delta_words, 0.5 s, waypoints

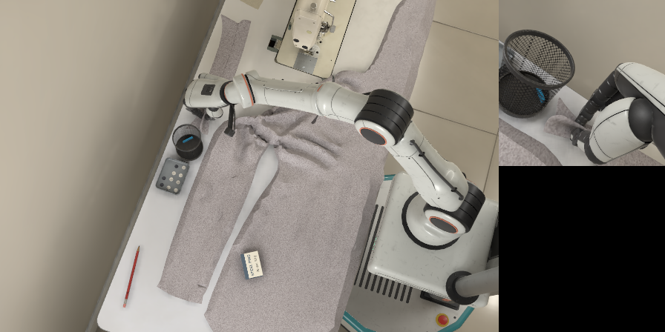R -129 1697 659, 0 100 0, -94 0 34, 0, tips 22 57 173, 23 77 175, 10 64 89, -14 61 80, -31 59 72. Camera 1716, 0 96 28, 100 0 0

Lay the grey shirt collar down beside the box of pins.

R right 10 up 55 tipnear 4 tipleft 2t504530487i506471486m500500500r500500500l501500500
